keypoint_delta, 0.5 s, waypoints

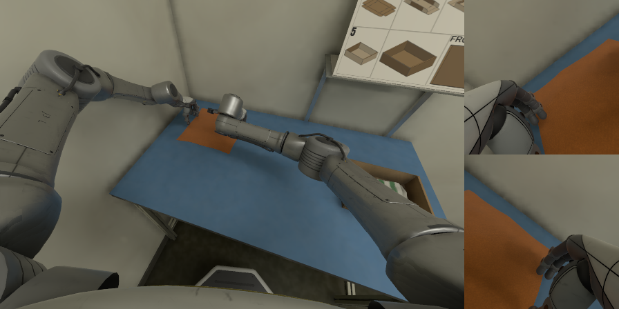R 19 562 635, 1 100 2, 33 -3 94, 49, tips 14 21 134, 24 85 135, 6 87 135, -11 88 131. L -206 563 714, 1 100 1, -34 2 -94, 55, tips 13 -15 134, 25 -87 135, 6 -87 135, -11 -87 132. Base. Head 5 50. Camera 1413, 0 77 64, 100 0 0

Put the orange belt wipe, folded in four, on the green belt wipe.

R501520512498502497502500508t499495500i500502500m500499500r500500500 L501520513502501506499500498t499500500i500500500r500500500 B500501500
